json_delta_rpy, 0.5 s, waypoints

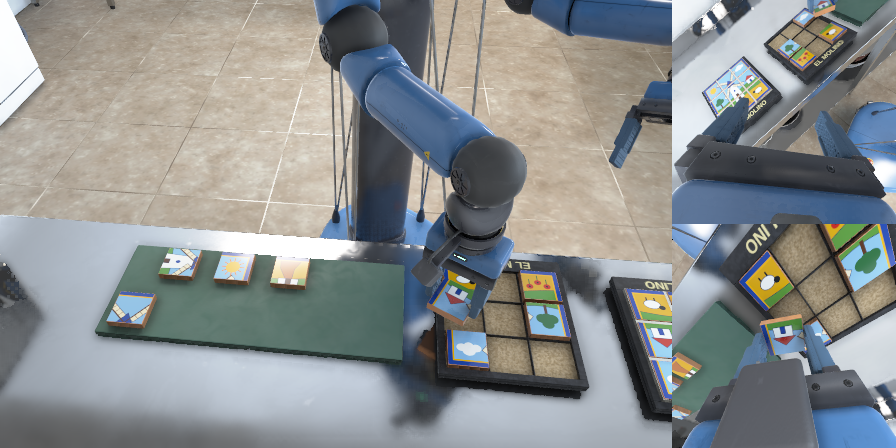R 543 -135 73, 0 0 -100, 76 65 0, 54. L 452 212 154, 50 -57 -66, -87 -33 -37, 94. Base. Camera 890 -389 642, -67 17 -73, 26 97 -1

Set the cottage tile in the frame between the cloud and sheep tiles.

{"right": {"position": {"x": 1.5, "y": 20.4, "z": -17.9}, "rotation": {"roll": -0.2, "pitch": -0.2, "yaw": 26.7}, "grip": 0.49}, "left": {"position": {"x": 0.0, "y": -0.1, "z": 0.0}}, "base": {"forward": 0.0, "left": -0.1, "turn_left": 0.0}}
